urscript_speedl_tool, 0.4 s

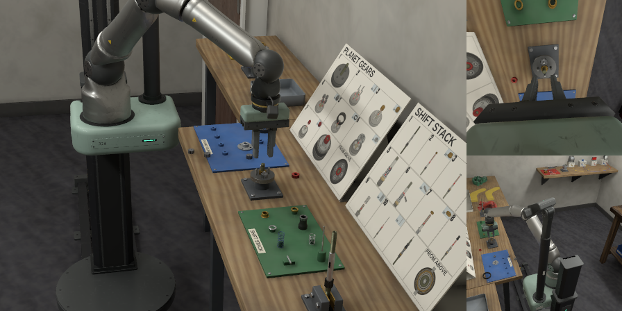R 96 771 1547, 0 100 0, -97 0 -23, 26. Base. Camera 865, 1 45 89, 100 -3 0

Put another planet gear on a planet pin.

speedl(in_tool([-0.245, -0.010, 0.052, 0.00, 0.00, 0.00]), a=5)
rq_move(190)
set_base([0.000, 0.000, 0.000])
